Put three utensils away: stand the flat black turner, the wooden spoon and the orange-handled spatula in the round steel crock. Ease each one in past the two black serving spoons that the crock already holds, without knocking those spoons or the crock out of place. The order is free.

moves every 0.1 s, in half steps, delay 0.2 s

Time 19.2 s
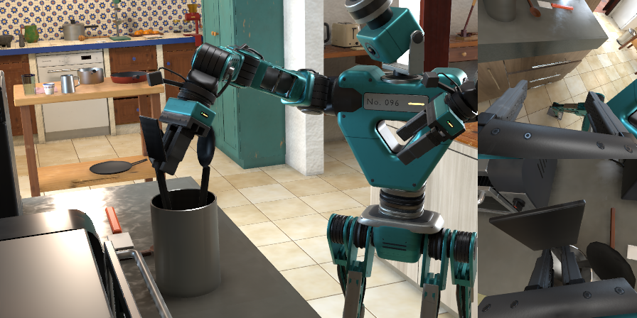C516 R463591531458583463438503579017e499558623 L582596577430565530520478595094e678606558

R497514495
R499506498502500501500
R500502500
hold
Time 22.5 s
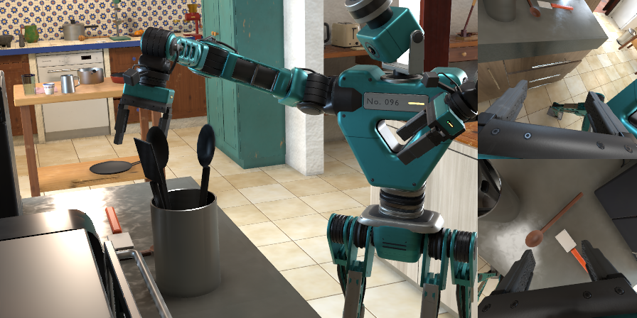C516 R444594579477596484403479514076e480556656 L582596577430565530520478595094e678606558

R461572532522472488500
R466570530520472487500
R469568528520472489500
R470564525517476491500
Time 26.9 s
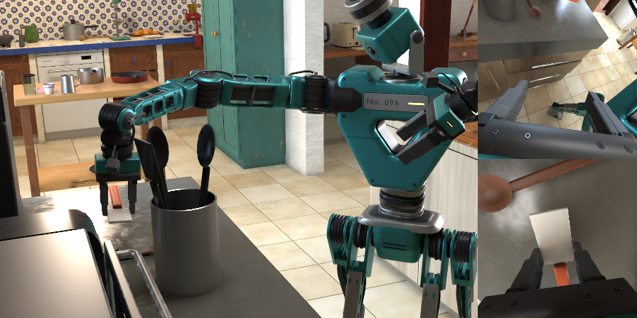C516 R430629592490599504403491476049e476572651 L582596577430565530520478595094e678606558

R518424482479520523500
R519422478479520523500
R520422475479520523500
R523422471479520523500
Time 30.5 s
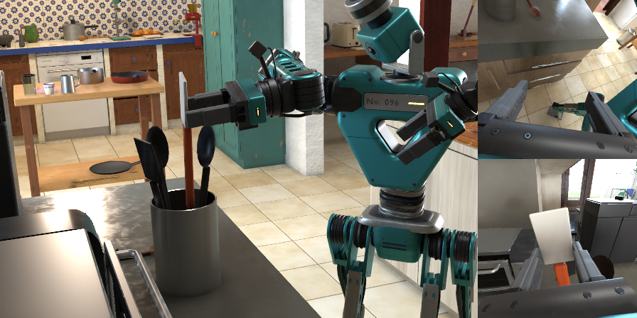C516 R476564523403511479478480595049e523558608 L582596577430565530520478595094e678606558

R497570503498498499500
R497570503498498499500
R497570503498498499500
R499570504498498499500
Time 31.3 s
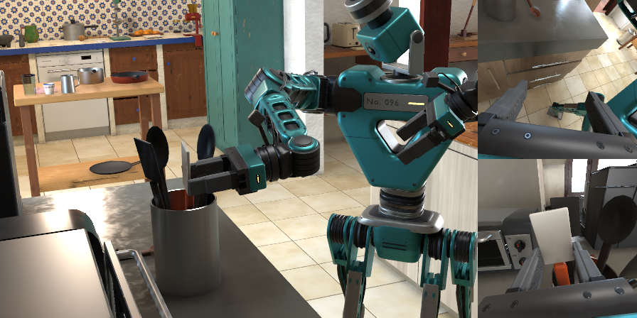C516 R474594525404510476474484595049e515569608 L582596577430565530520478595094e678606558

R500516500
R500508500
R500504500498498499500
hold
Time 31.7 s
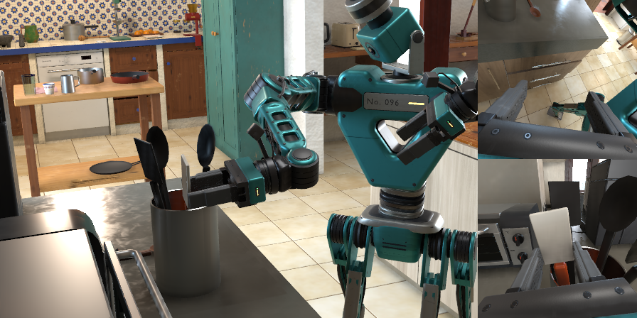C516 R474599525404510475474484595049e515572608 L582596577430565530520478595094e678606558

R500498500500500500500
R500498500
R500500500500500500510
hold
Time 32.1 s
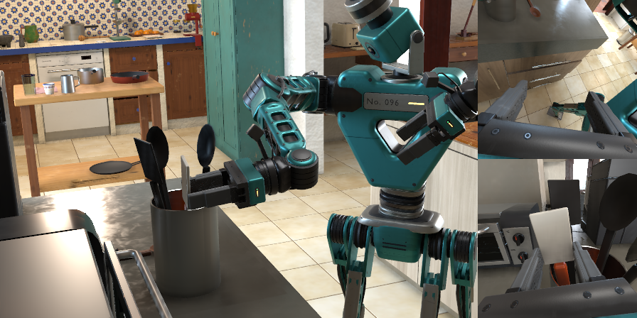C516 R474599525404510475473485595049e514572608 L582596577430565530520478595094e678606558

hold
hold
R504500501
R513498504
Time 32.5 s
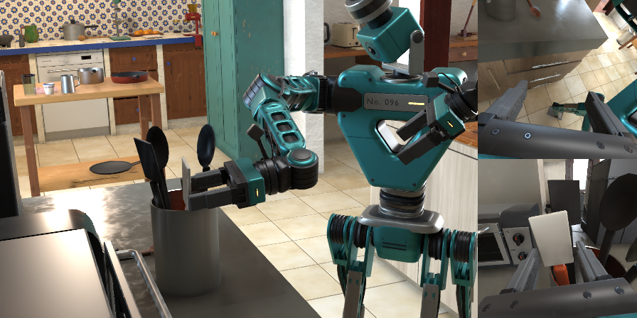C516 R474599525404510475473485595059e514572608 L582596577430565530520478595094e678606558

R527498508
R545496511
R560496516
R573500530501500496500e510474501
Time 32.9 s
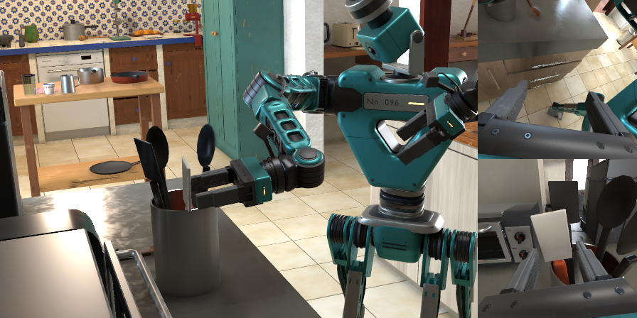C516 R478599526404510475473485595059e514571608 L582596577430565530520478595094e678606558

R574506545501500490489
R549518560502498480500
R515532575503498470500
R491540587504498466500
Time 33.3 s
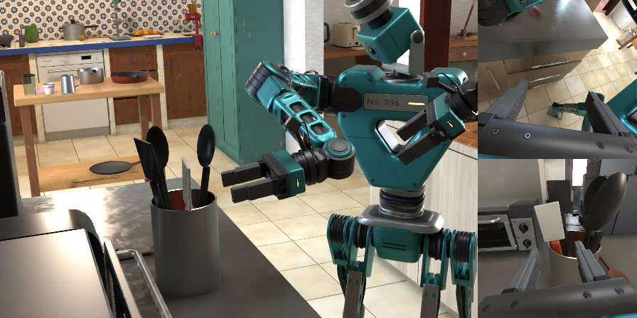C516 R494600534405516474471486595052e515566609 L582596577430565530520478595094e678606558

R478542589504496466500
R466542588505496468500
R454542586505498470500
R441542579505500470500e427506591
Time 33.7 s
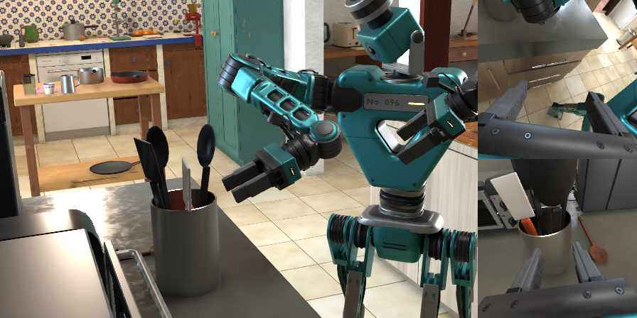C516 R492608552413539471465491593048e499562621 L582596577430565530520478595094e678606558

R432538568504500472500e437508594
R422532552503498476500
R412530539502498478500
R405528518503500482500
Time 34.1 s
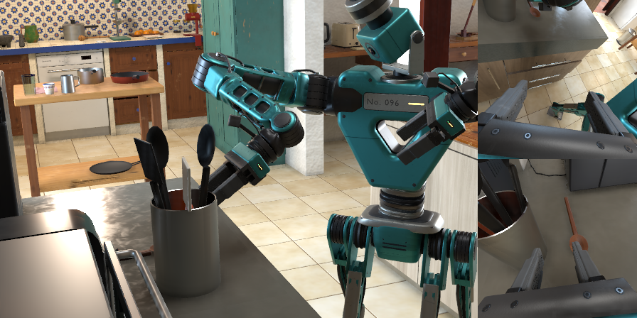C516 R479617569424558471462496593048e483563641 L582596577430565530520478595094e678606558

R406526502503502484500
R419526493501502490500
R432526490500500494500e496510505
R452528492501500498500
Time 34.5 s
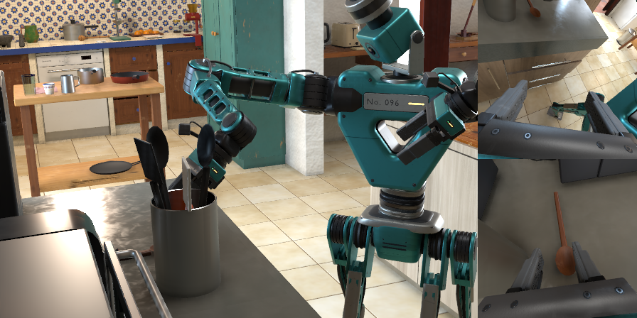C516 R458623572432568473462500593048e476568655 L582596577430565530520478595094e678606558

R472522496
R487514500
R496504501500500500500
hold
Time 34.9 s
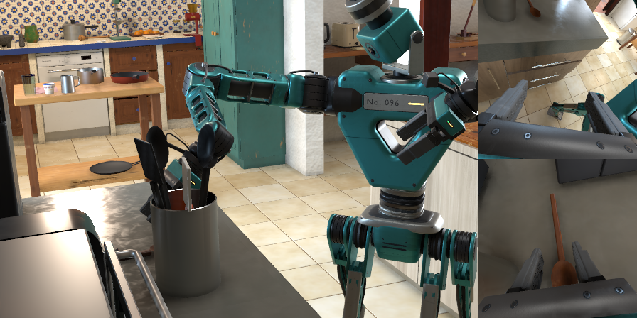C516 R449628571433569473462500593048e475571656 L582596577430565530520478595094e678606558

hold
R494512498
R489524495
R485534494
R485540494
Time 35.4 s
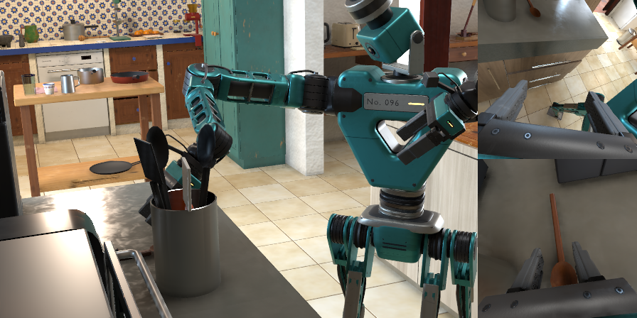C516 R448629570433569473462500593048e475571656 L582596577430565530520478595094e678606558

R487542494
R489542495
R490536497
R494530498
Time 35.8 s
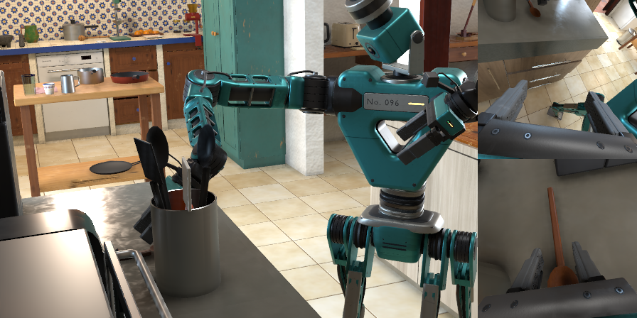C516 R445638569433569473462500593048e475575653 L582596577430565530520478595094e678606558

R496520499
R497514497
R498510499
R498504499
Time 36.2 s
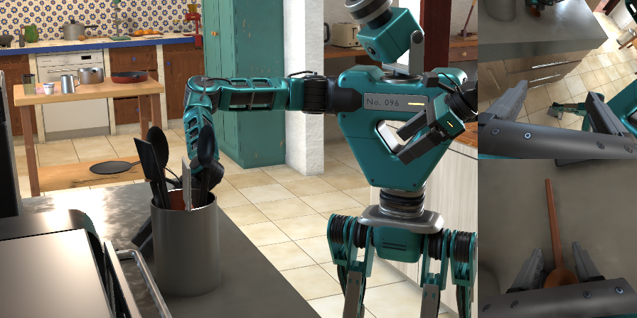C516 R443645569433569473462500593048e476579651 L582596577430565530520478595094e678606558

hold
R498504499500500500460
R500504500500500500460
R500504500500500500460
R500504500501500498460
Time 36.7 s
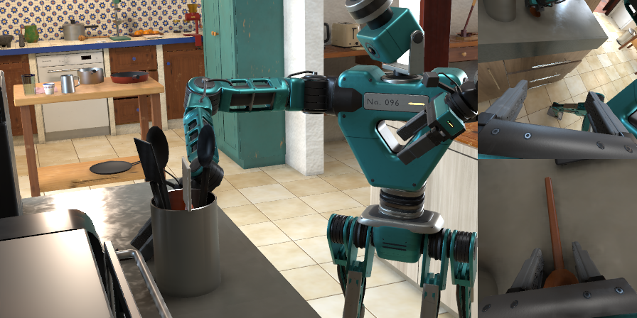C516 R443646568433569473462500593048e476579651 L582596577430565530520478595094e678606558

hold
R498504499500500500500
hold
hold
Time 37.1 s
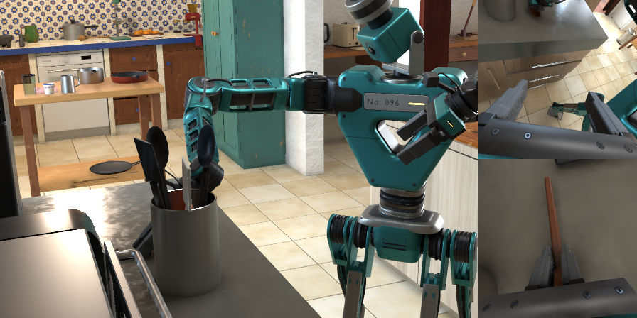C516 R443646569433569473462500593016e476579651 L582596577430565530520478595094e678606558

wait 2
R498490499e501490498
R500472500e501478504
R503448503
R504430507501498502500
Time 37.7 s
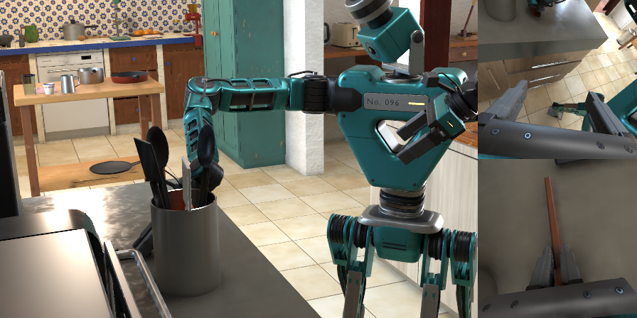C516 R443645569433569473462500593015e476578651 L582596577430565530520478595094e678606558

R505410510505492506500
R509400513508486509500
R513396514511482514500
R517396513514478517500e502458534
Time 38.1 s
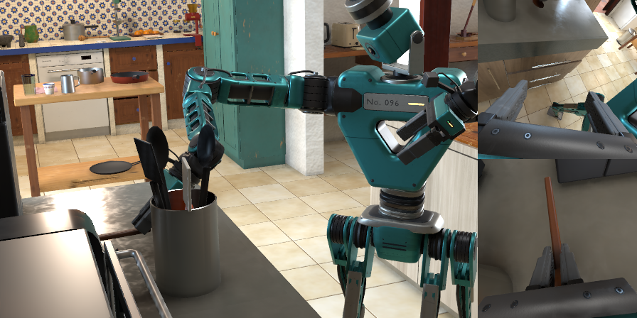C516 R444630570433568472460498591015e475572656 L582596577430565530520478595094e678606558

R517400511515474519500e504462528
R520404510517474520500e505468526
R521408508518474518500e506470521
R523410507518474516500e509468519
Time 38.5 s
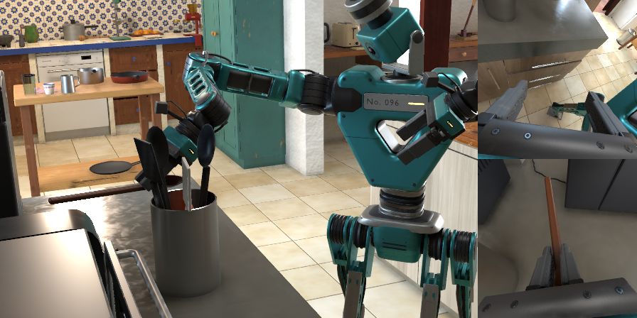C516 R447607573430563466446484582015e475564664 L582596577430565530520478595094e678606558

R526414505520474516500e510468515
R527418502520474518500e512468510
R528422498520474516500
R528426496523474515500
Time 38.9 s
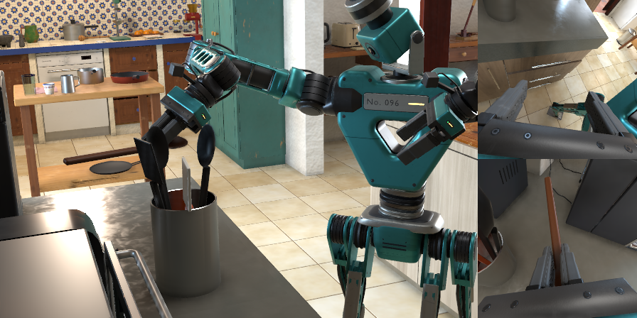C516 R453587574430559461434465566015e477557668 L582596577430565530520478595094e678606558

R529432494523476515500
R531438493523476515500
R530442490523476515500
R531446488523476515500
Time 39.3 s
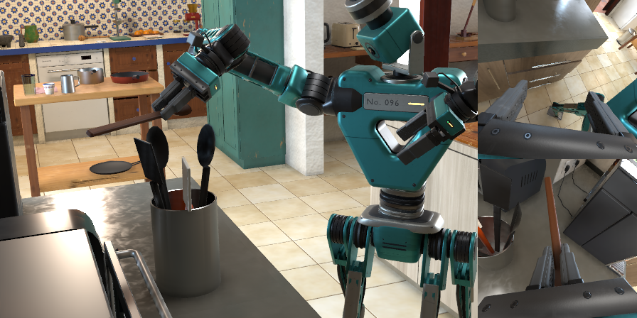C516 R459570574431558457428447545015e480550668 L582596577430565530520478595094e678606558

R532452484523476513500
R532456484525476514500
R530462482525478514500
R529466479525478514500e528468477
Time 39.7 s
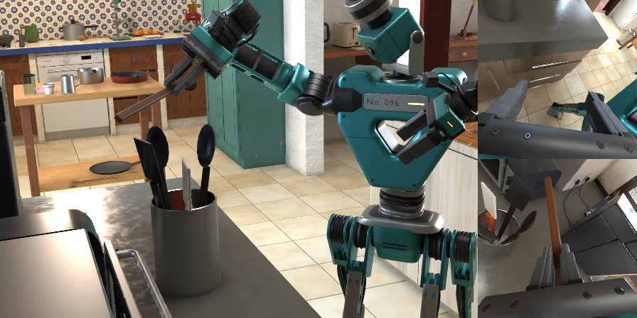C516 R466558571433558455428433520015e484544665 L582596577430565530520478595094e677606558

R529470479528478512500
R529474479528478512500
R528478477528480512500
R526482474528480512500
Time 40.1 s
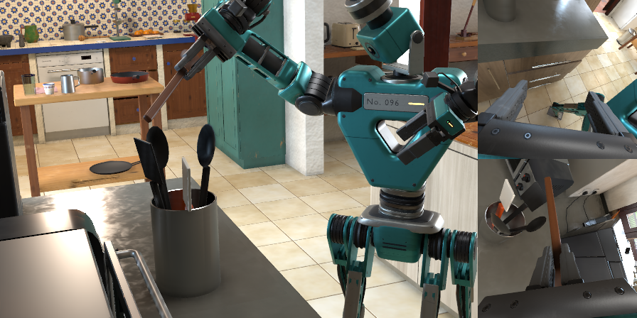C516 R473551567435561455434425494015e490537660 L582596577430565530520478595094e678606558

R524486474527480514500
R524488476528480512500
R522490475528480512500
R520494475528480512500
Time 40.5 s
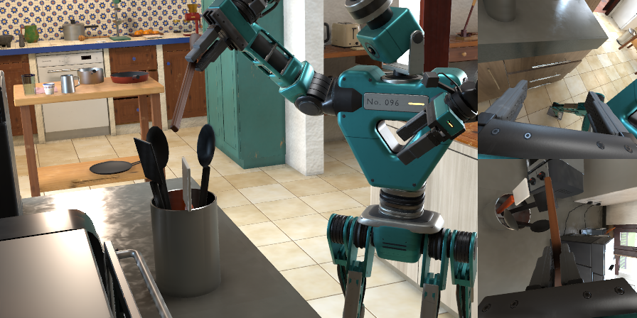C516 R479547561435564459445423467015e496534652 L582596577430565530520478595094e678606558

R518498474528480512500
R517500476530482513500
R517502476530482513500
R516502475530482513500
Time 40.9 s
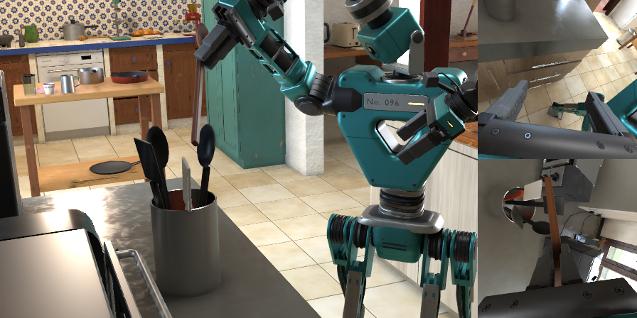C516 R483545556435567463459429443015e502532644 L582596577430565530520478595094e678606558

R511502476530482513500
R511506478530482513500
R509508478530482513500
R506508479530484513500
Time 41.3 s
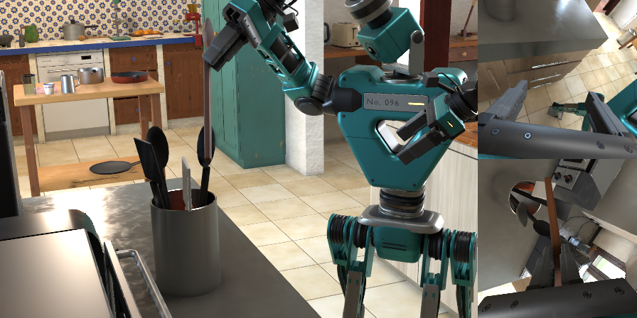C516 R486546550433568470474441423015e510532635 L582596577430565530520478595094e678606558

R506508481530484511500
R504508480530482511500
R502512480530482513500
R500514479530484513500
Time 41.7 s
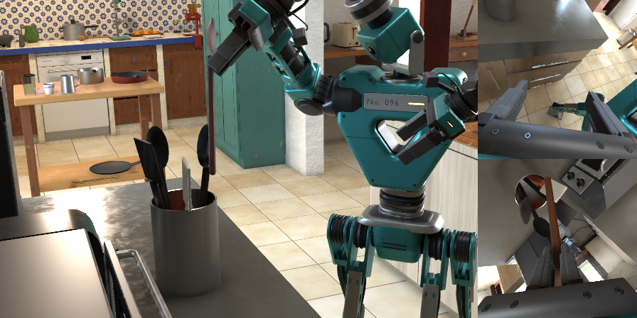C516 R488547546431568477490459409015e517534627 L582596577430565530520478595094e678606558

R495516480526486512500
R491518483520488510500
R486518485515490506500
R483518489510494503500
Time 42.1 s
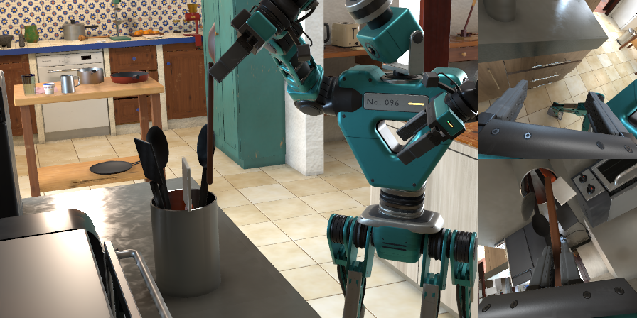C516 R488551541427566483505480402015e523538620 L582596577430565530520478595094e678606558

R489512495
R496504499502500501500
hold
hold
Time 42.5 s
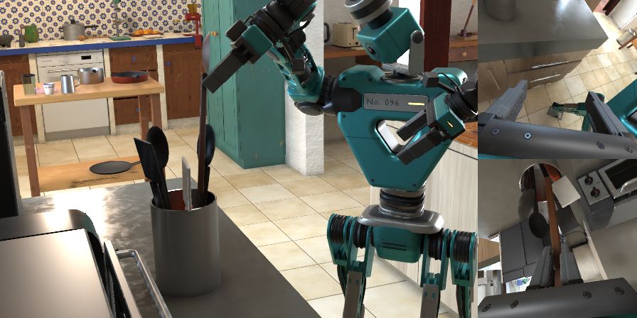C516 R485554539426565485510488401015e524542617 L582596577430565530520478595094e678606558

R501516498
R501534496502500501500
R498552491506502502500
R499566489508502502500
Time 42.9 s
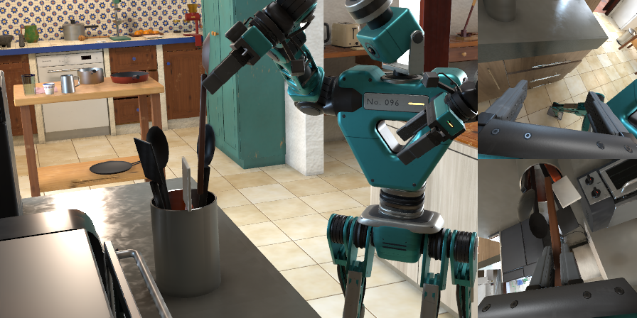C516 R485555539426565485510489401015e523542617 L582596577430565530520478595094e678606558

R501574490508502500500
R498572491506502500500
R499572489506500500500
R500572487508500502500
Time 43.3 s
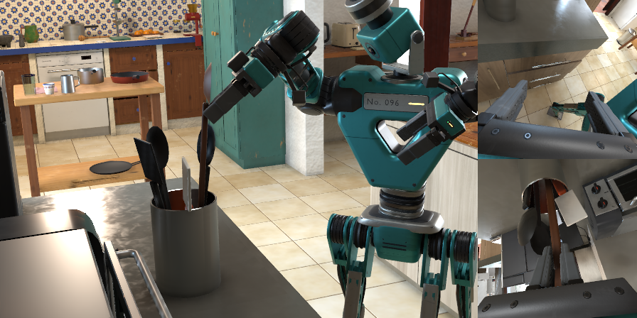C516 R485569537425565490509494401015e521547615 L582596577430565530520478595094e678606558

R499572489508502502500
R499570489508502500500
R499560489506500500500
R500548492504500501500
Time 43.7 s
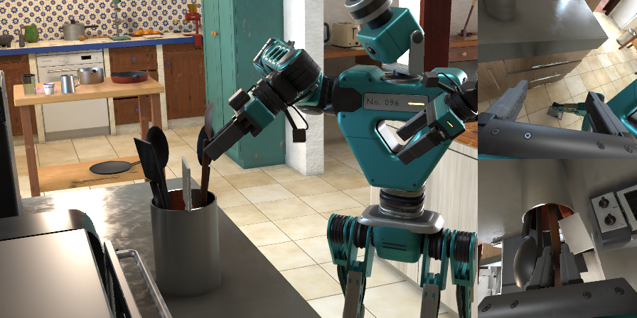C516 R485586534424565494508500400015e521554611 L582596577430565530520478595094e678606558

R500536494504500501500
R501526496
R501516498502500501500
R500508500
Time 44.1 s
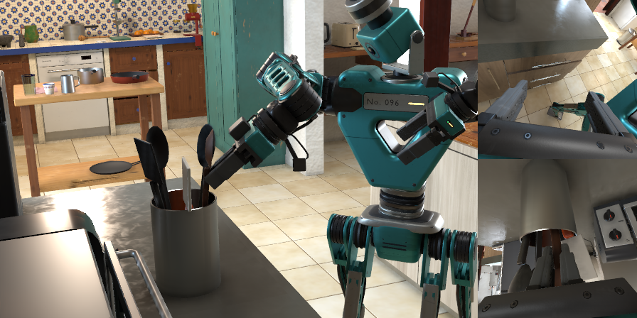C516 R484597532424565497507504400015e522561607 L582596577430565530520478595094e678606558

R501504498
hold
R500502500
hold
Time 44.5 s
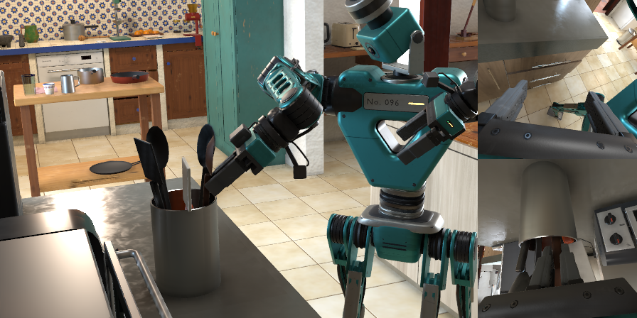C516 R484599532424564498507505400015e523563607 L582596577430565530520478595094e678606558

hold
R498502499500500500510
hold
hold
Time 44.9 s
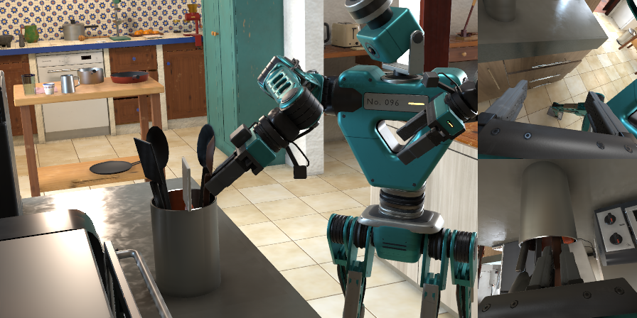C516 R484599532424564498507505400015e522562607 L582596577430565530520478595094e678606558

hold
R502496501
R508486500
R515472500
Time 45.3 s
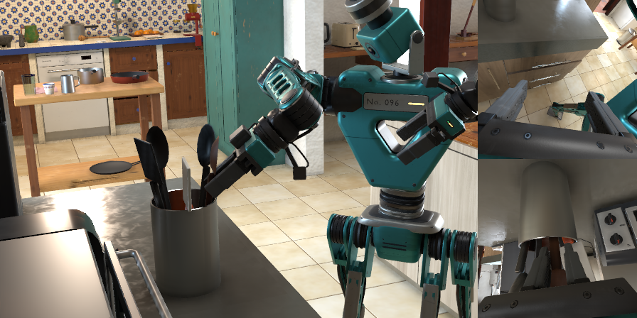C516 R484599532423564498507505400025e522563607 L582596577430565530520478595094e678606558

R528448504
R541428510500500500540
R549420517500500500540
R550422523500500500540
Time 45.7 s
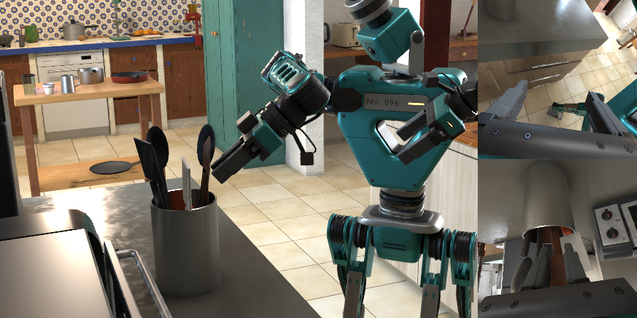C516 R489591533424564498507505400025e524560607 L582596577430565530520478595094e678606558

R549428531500500500540
R548434535500500500540
R540446528500500500540
R528460519501502498532
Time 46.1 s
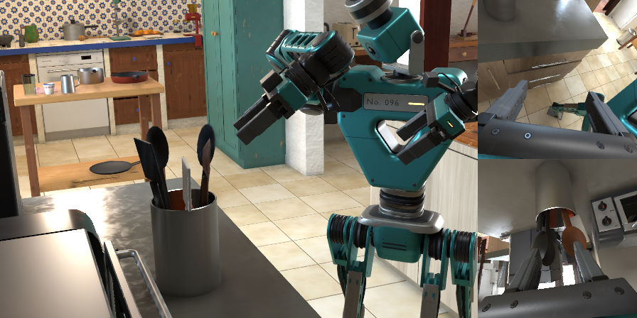C516 R500574538423564497508505400058e528549611 L582596577430565530520478595094e678606558

R514480508
R504494501502500501500
hold
R500502500500500500500
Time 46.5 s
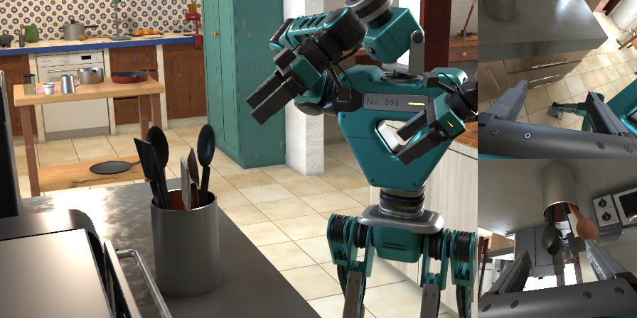C516 R505567542424565498507505400094e530543614 L582596577430565530520478595094e678606558

hold
hold
hold
hold
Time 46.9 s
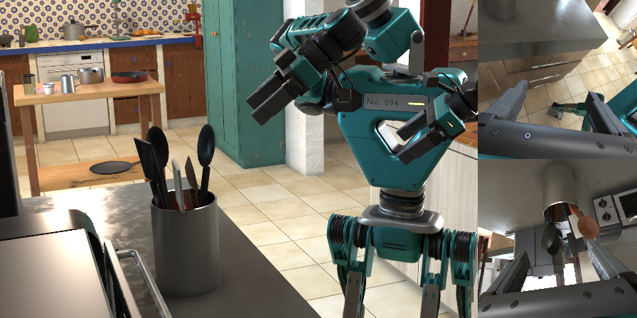C516 R505567542424565498507505400094e530543614 L582596577430565530520478595094e678606558

hold
hold
hold
hold
